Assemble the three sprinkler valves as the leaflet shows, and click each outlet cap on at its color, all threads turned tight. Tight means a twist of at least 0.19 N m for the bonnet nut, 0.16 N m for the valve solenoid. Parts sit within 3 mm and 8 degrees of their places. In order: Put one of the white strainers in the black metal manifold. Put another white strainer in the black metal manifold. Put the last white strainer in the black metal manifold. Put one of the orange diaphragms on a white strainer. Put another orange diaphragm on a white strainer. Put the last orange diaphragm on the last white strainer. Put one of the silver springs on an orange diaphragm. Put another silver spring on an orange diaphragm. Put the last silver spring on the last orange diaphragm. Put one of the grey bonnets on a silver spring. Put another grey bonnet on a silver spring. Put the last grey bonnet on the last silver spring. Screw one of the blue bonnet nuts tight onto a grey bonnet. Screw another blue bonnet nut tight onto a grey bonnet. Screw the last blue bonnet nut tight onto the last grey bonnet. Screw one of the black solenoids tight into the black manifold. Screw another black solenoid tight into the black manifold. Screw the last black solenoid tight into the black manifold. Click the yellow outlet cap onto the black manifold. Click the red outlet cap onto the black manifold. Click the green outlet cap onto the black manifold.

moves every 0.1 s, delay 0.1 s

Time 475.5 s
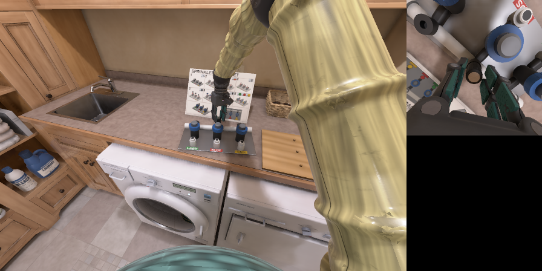C540 R522611425500600500406500466036e531490322

R506475498500497500507e510488491
R517476496500491500500
R530481493500485500500
R542485489500480500500
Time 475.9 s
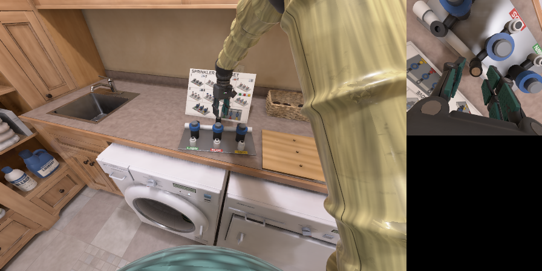C540 R527601423500600500409500457043e539484318

R549488487500477500500
R551491487500476500500e552488490
R551494487500475500500
R552496487499475500500
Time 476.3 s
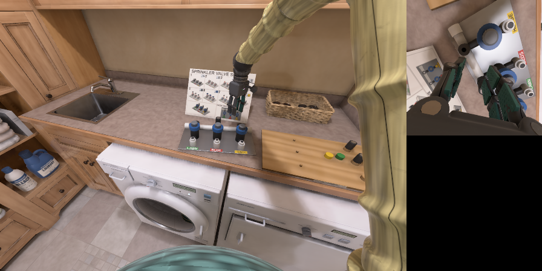C540 R545597419500600500426500433043e554479315

R552495487500475500500
R551495486500475500500e551497486
R552496486500475500500e552500486
R552498487500475500500e550502486
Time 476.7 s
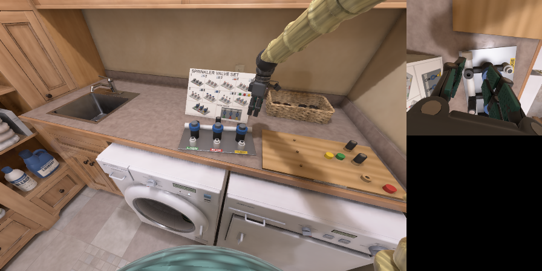C540 R568595413500600500457500410043e576477309

R552498487500476500500e549504484
R551498487500476499500e547506484
R551499486500475499500e547508483
R551500486500475500500e546509482
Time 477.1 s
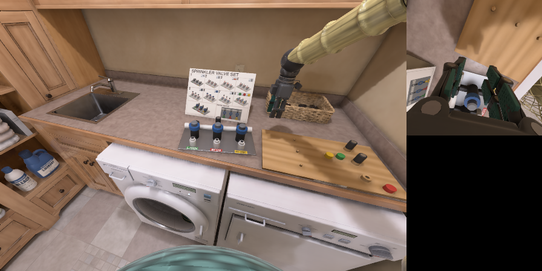C540 R591594407500600500493500400043e598478302

R551501487500475500500e545512482
R551500487500475499500e544514481
R551500487500475499500e542515480
R551501487500476500500e541517480
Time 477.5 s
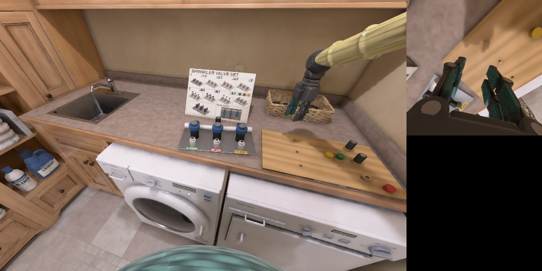C540 R613595401500600500531500405043e618483293

R552503486500476500500e539518481
R552504487500475499500e537519480
R550504487500475499500e535521481
R548505487500476499500e532521482
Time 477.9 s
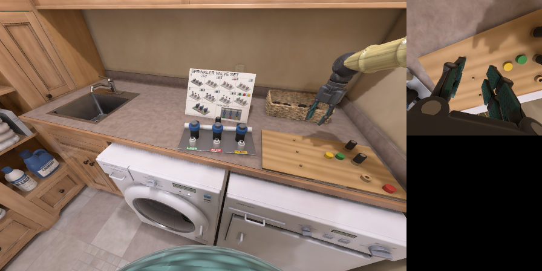C540 R638596394499600500567501426043e640494282

R545506488500478499500e528520484
R538508490500482500500e523519488
R530510492500485500500e518517491
R523511494500489499500e513513495
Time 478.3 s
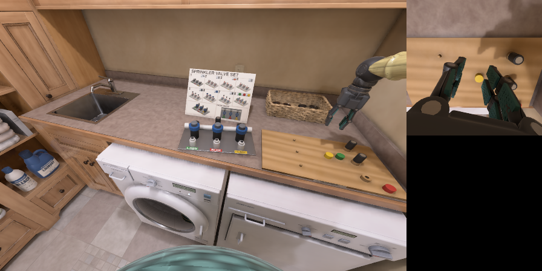C540 R655599390499600500585501447043e648501277

R515511495500493499500
R507509497500496499500
R502507499
hold
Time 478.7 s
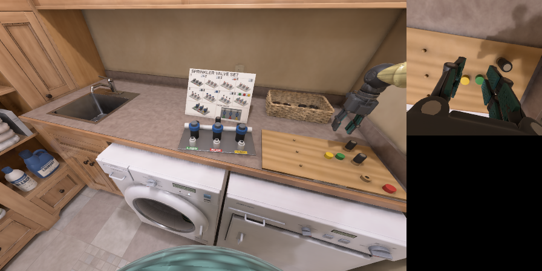C540 R663604388500600500591500458043e653505275

R498500501500500500500
hold
R499499500
hold
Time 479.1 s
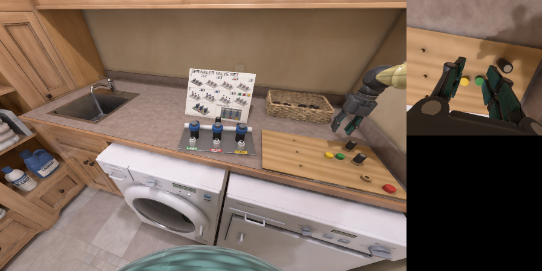C540 R663605388500600500591500458043e653506276

hold
hold
R498498500
hold
R499499500
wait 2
Re493493503
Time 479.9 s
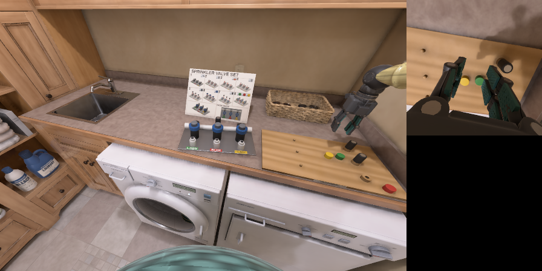C540 R663604388500600500591500458043e653505276

Re482483508
R498499500e475477512
Re474478514
R499499499e474479514
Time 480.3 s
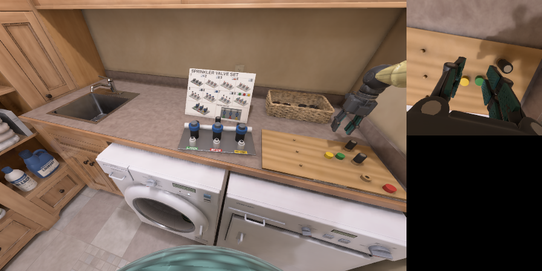C540 R663604388500600500591500458043e644497280

Re473481514
Re472483515
Re471485516
Re471486517
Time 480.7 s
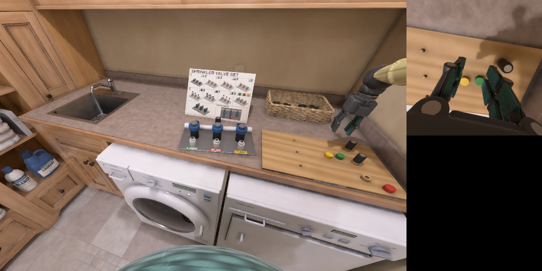C540 R663605388500600500591500458043e635491285

R499500500e472488517
Re472490518
Re472492518
Re472493517
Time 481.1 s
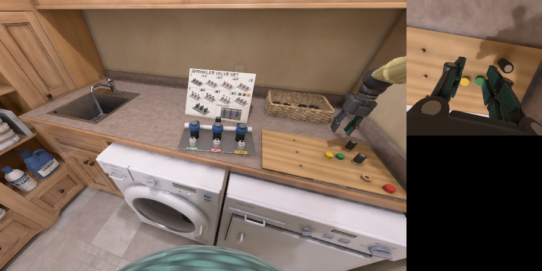C540 R663605388500600500591500458043e620485294

R499499500e477495514
Re488498508
hold
hold
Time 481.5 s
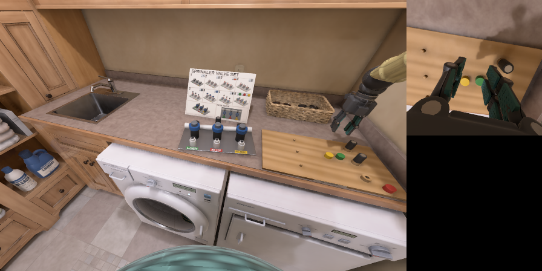C540 R663604388500600500591500458043e614484298

hold
hold
R500493499500499500500
R504488499500498500500
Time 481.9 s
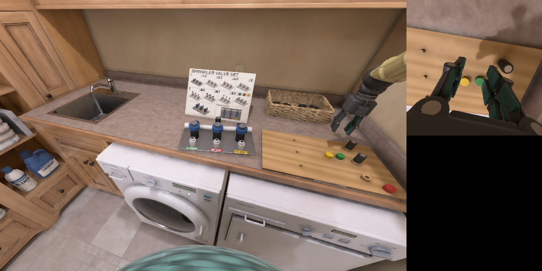C540 R663604388500600500591500458043e614484298

R511491497500495500500
R518499495500491500500
R526507493500487500500
R531512492500485500500
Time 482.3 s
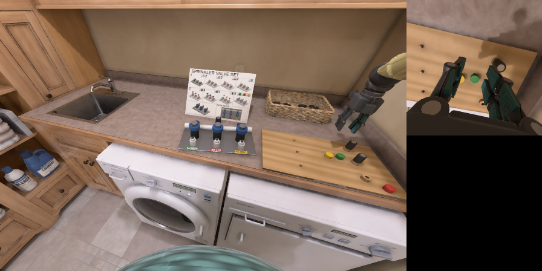C540 R669602386500600500595500468043e620486294

R530514492500486500500
R526514492500487499500
R519515494501490499500
R512515496501494500500
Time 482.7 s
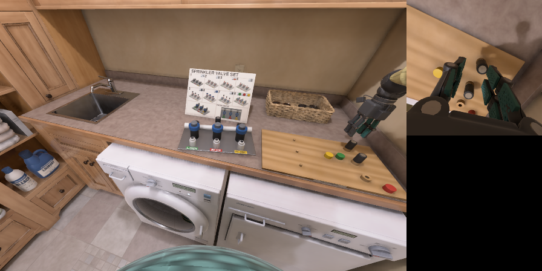C540 R681608383500600500599500488043e630492292

R506513497500497500500
R502509499
R499504500
hold
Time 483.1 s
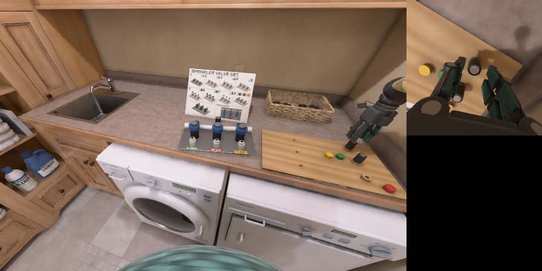C540 R684613382500600500600500492043e632494292

hold
R499499500
R499501501
R499505500
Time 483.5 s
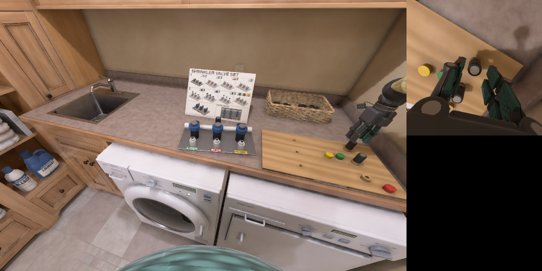C540 R684614382500600500600500492043e632494293

R500510500
R500514500
R500515500
R499512500
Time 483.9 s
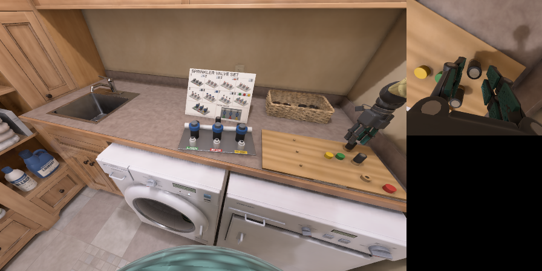C540 R684618382500600500600500492043e633497294

R499507499
R499503499
hold
R499499500
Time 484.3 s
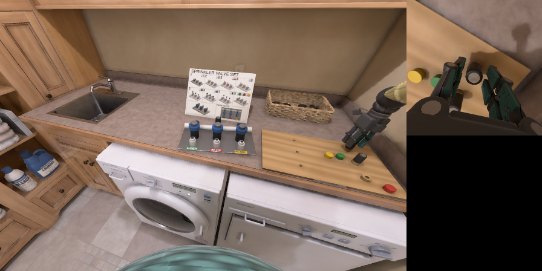C540 R684622382500600500600500492043e634498295

R499499500500500500460
R499499500500500500460
R499499500500500500460
R499499500500500500469
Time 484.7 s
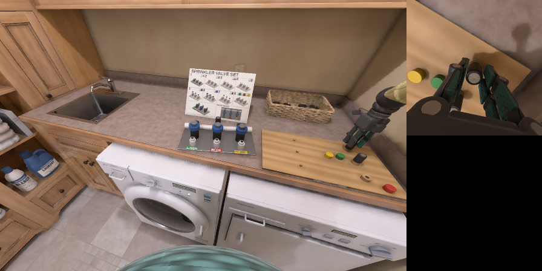C540 R684622382500600500600500492027e634498295

hold
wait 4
R499492500
R499484500
R497477500500498499500
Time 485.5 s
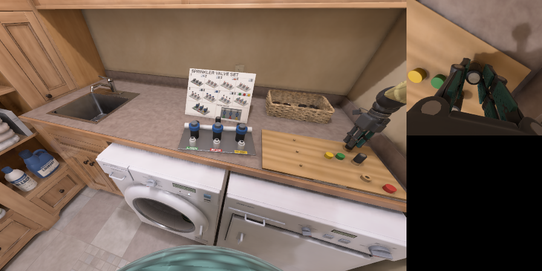C540 R684621382500600500600500492027e633497295

R492474501500494499500
R479475506500485500500
R466478510500475500500
R457483512500467500500
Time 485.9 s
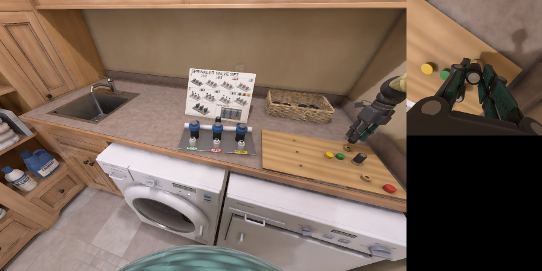C540 R678610384500600500600500509027e630491291

R452486513500463501500
R450489513500461501500
R449491514500460500500
R447492515500460500500e501500499
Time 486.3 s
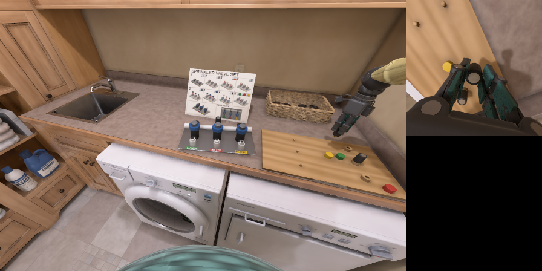C540 R657604390500600500580500561027e629488289

R447493516500460501500
R448494515500461501500
R449494514500461501500
R448494514500460501500
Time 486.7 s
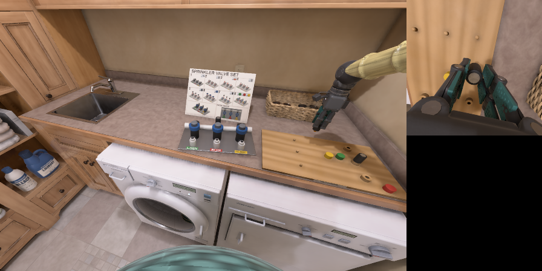C540 R638602396501600500538500592027e629489290

R448495514500460501500
R448496515501460501500
R448497515501460501500
R448498514500460501500
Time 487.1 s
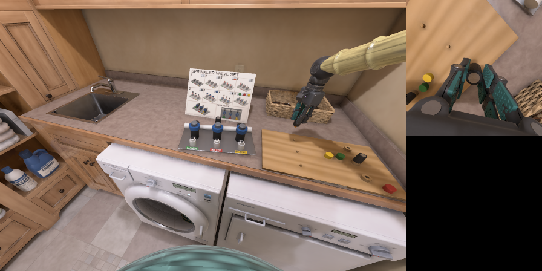C540 R615600403500600500479500598027e627491295

R448498515500460500500
R448499515500460500500
R448499515501460501500
R448500514501460501500e493515522
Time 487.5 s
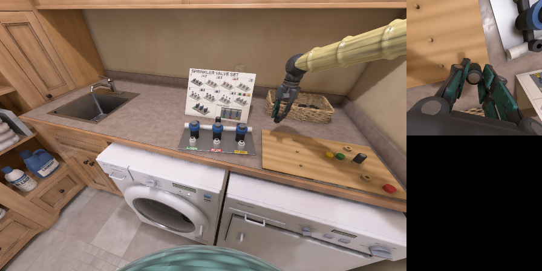C540 R593599409501600499427501568027e623495303

R449500514500460501500
R450502514500462501500
R452504514500464501500
R459506512500468501500
